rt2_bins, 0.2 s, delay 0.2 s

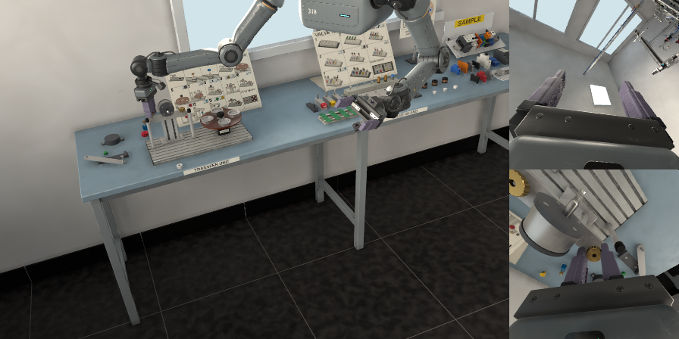R 473 -643 989, 0 0 -100, 90 43 0, 26. L 423 290 1199, 96 -6 28, 18 90 -40, 94. Base. Camera 1555 944 1871, -61 -58 -55, -64 76 -9

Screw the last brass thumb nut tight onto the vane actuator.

0 128 128 127 128 128 128 253 128 128 128 128 128 128 0 128 128 128
